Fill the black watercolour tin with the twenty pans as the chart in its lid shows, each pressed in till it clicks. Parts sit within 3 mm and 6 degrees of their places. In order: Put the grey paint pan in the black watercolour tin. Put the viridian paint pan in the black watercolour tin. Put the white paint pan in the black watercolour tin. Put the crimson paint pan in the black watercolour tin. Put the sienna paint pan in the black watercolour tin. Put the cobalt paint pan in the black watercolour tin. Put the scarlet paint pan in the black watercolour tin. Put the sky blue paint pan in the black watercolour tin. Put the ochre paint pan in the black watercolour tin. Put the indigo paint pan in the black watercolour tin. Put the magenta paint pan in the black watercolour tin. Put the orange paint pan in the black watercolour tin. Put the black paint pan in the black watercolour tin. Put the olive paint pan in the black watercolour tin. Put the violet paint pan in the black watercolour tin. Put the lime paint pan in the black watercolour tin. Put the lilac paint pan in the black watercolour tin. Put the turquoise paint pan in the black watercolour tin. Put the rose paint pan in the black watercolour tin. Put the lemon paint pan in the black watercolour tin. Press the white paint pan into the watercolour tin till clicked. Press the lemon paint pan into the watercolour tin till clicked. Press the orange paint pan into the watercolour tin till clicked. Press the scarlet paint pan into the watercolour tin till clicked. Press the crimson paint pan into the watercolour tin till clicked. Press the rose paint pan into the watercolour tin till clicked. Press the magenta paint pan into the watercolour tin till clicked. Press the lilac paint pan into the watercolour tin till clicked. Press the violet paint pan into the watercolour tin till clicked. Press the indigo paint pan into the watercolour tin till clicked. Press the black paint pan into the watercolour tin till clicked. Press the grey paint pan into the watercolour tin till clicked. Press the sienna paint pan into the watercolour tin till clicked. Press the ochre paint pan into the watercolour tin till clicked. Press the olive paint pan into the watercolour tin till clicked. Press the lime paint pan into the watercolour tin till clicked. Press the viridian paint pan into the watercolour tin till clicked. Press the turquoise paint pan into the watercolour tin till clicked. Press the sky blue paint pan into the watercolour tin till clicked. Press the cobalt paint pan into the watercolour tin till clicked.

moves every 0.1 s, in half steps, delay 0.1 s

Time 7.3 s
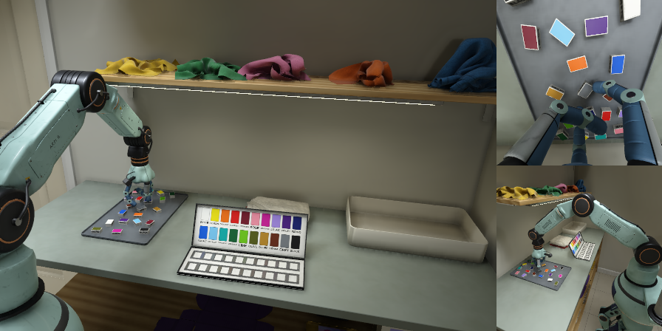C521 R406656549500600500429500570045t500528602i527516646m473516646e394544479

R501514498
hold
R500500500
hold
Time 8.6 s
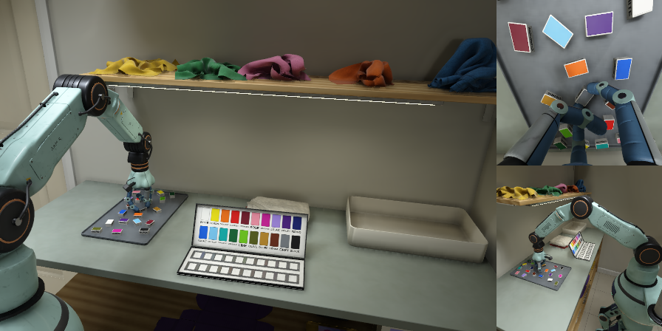C521 R405660549500600500429500570034t500528602i520510648m478510648e394546480

Ri489500495m511501495
hold
hold
hold
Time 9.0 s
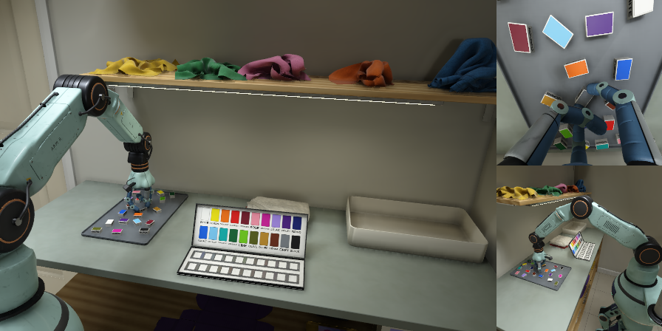C521 R405660549500600500429500570034t500528602i520510647m479511647e394546480

R503480495
R509462484498498499500
R528458456500492500500
R547468428500486500500
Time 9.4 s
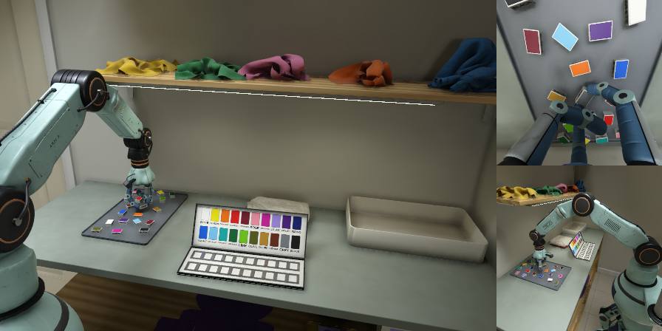C521 R407655546500600500428500569034t500528602i520510647m479512646e395542478

R556480412500484500500
R556494408500484500500
R559498407498484499500
R559498407497482501500
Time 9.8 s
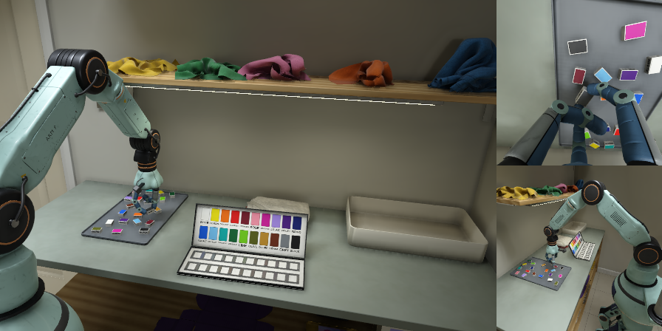C521 R419651527500600501420500560034t500528602i520510647m479512646e400530468

R558500409499482502500
R558500409500484500500
R562500411498484499500
R564500415498484499500
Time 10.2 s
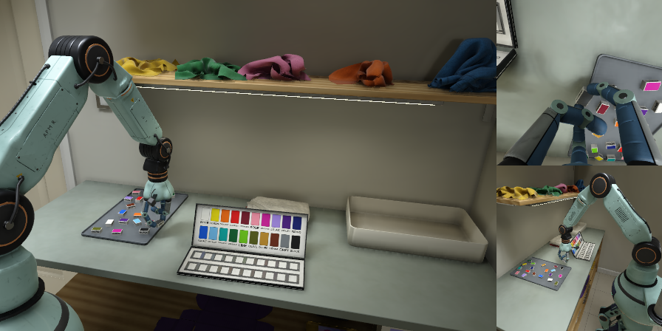C521 R433651507500600501413499549034t500528602i520510647m479512646e407522459

R571500419498484499500
R575500423498482499500
R581500429500482500500
R586500437500484500500
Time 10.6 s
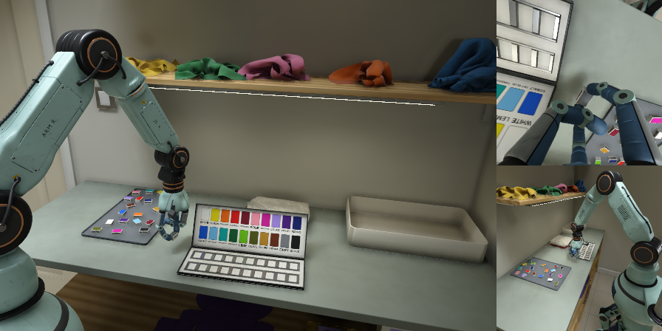C521 R449651489500600501407499537034t500528602i520510647m479512646e414519451

R592500442498484499500
R595500449498484499500
R598500455498484499500
R601500462500484500500
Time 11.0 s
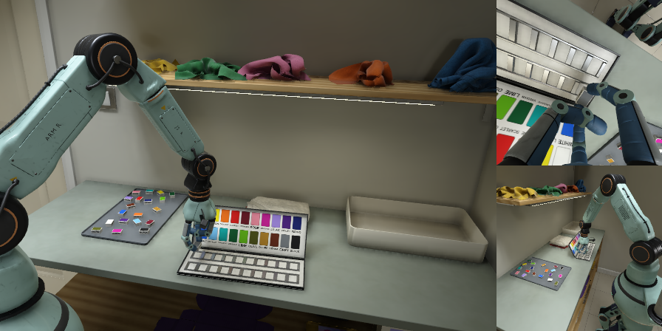C521 R469651477499600500403499526034t500528602i520510647m479512646e425520445

R604500466500488500500
R604502466
R604502466
R604500466
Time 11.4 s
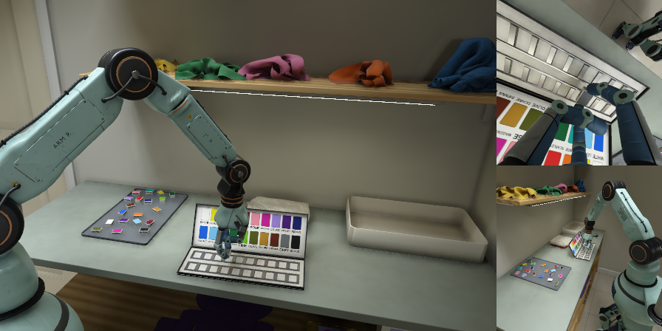C521 R492651469499600500402499519034t500528602i520510647m479512646e437527440

R603500467
R601502466
R595504468
R589508471
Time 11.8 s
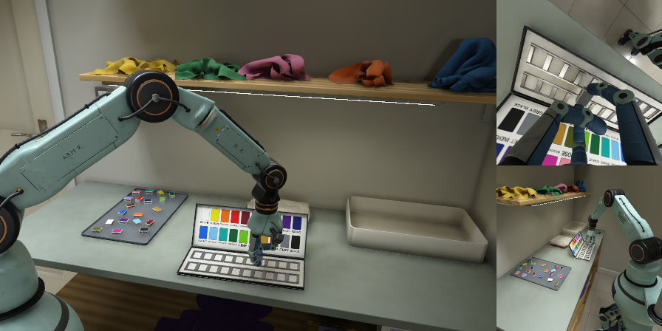C521 R515651461499600500402499519034t500528602i520510647m479512646e449537436

R563514479
R535518488
R515512495
hold
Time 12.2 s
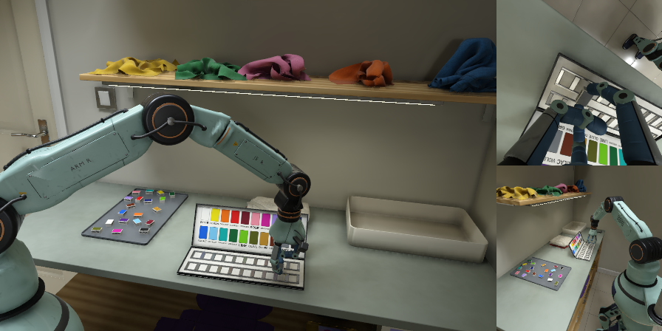C521 R527654457499600500402499519034t500528602i520510647m479512646e457547433

R500500500501500498500
hold
hold
R502512501
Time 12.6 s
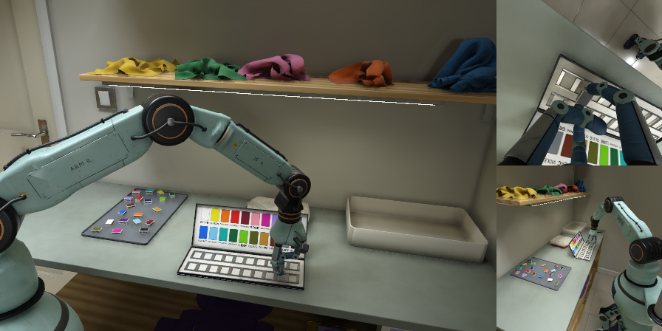C521 R527655457500600500402499519034t500528602i520510647m479512646e457548432

R504524500500502500500
R504526500
R503518499
hold
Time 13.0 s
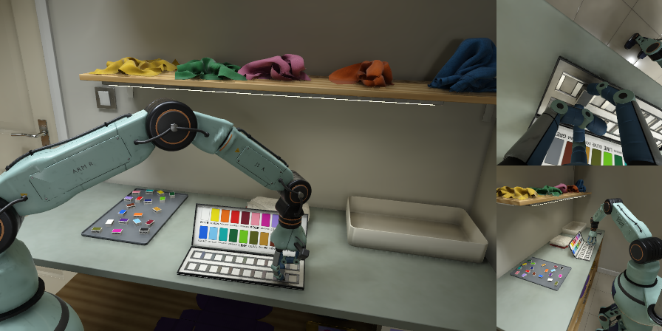C521 R528659457499600500402499520034t500528602i520510647m479512646e458550433

Ri499501500m501500501
Ri499502500
Rm503500502
Ri506506500m494504501
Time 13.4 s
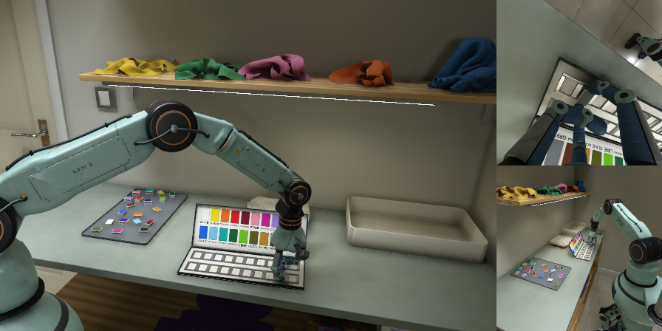C521 R528659457500600500402499520036t500528602i522512647m478512647e459551433

Ri511508499m489507499
Ri512508498m490506497
Ri506503499m494504498
R500500500i499499500m500500499
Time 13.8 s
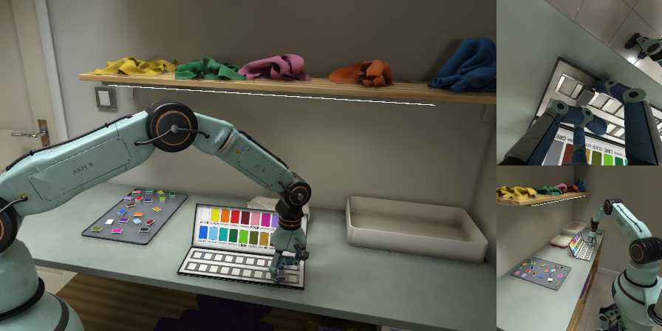C521 R528659457500600500402499520050t500528602i531519646m470517646e459551433

Ri496497501m502499501
Rm503498501
hold
hold
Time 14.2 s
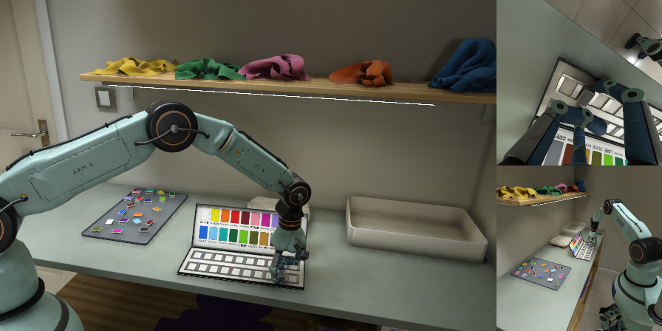C521 R528659457500600500402500520047t500528602i528517647m472516647e459551433

hold
R495480501
R483462506499504502500
R451460516501510503500
R420470525501516505500
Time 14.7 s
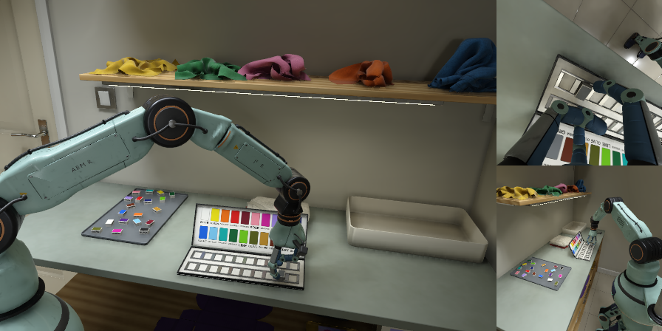C521 R526655458499600500402499521046t500528602i528516647m472516647e457548433

R403480531501518505500
R400492532501520505500
R397498533500520507500
R397500533502520508500
